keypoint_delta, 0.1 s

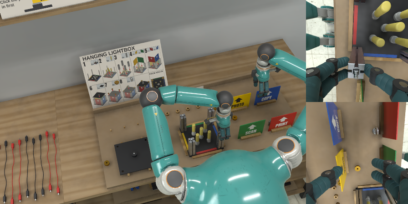R 385 1330 1132, 0 100 0, 19 0 -98, 48, tips 0 -33 146, 12 32 147, -12 32 147. L 200 1416 956, 1 100 -1, -23 2 97, 21, tips 0 18 145, 12 -20 146, -12 -20 147. Base. Camera 1549, -6 77 63, 100 8 0

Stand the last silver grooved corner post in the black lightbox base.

R500500500502500488498500512t500503499i500498499m500499499 L500501500498500504500500495t500502500i500498500m500498500 B500500500
